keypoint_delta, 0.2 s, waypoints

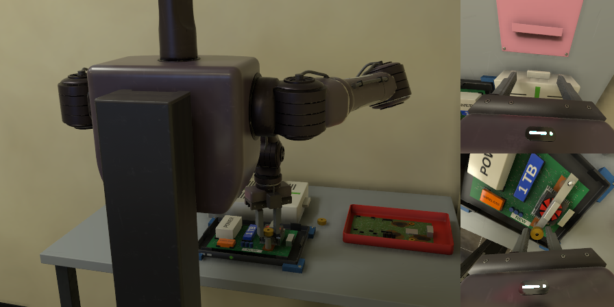R 81 589 1211, 0 100 0, 94 0 34, 34. L -79 579 1561, 0 100 0, 29 0 96, 85. Base. Camera 1503, -1 30 95, 100 3 0

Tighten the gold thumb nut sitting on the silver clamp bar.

R500500500514501478485501521 L500500500 B500500500
